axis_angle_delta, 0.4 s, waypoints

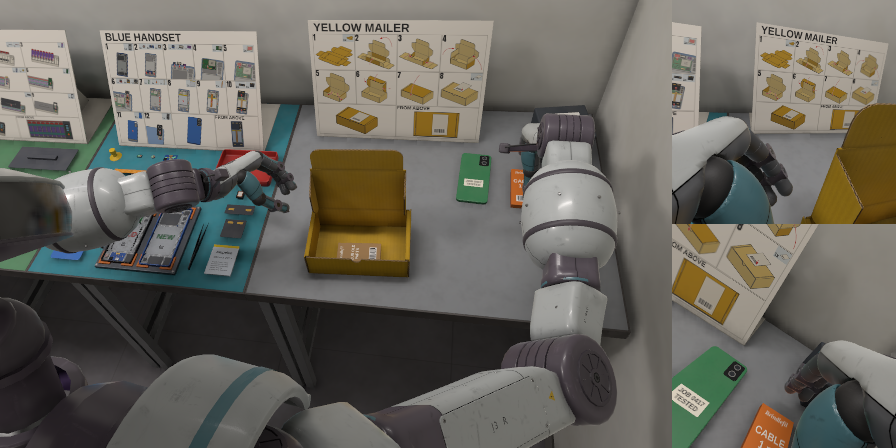R 899 -442 66, 1 0 -100, 99 12 1, 119, tips 21 -14 152, 30 128 154, 6 130 155. L 663 47 133, 11 -63 -77, -98 -18 0, 36, tips 22 -30 153, 30 -86 155, 6 -86 155. Base. Camera 22 -358 986, 55 25 -79, 29 -95 -10

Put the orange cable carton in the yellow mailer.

right position: 0.0 -0.1 -5.0; rotation: -0.61 -0.17 -0.77 0.7; thumb: 0.0 0.0 0.0; index: 0.0 0.2 0.0; middle: 0.0 0.0 0.0
left position: 0.1 0.0 0.0; gripper: 3.6; thumb: 0.0 0.0 0.0; index: 0.0 -0.1 0.0; middle: 0.0 0.0 0.0
base: 0.0 0.0 0.0
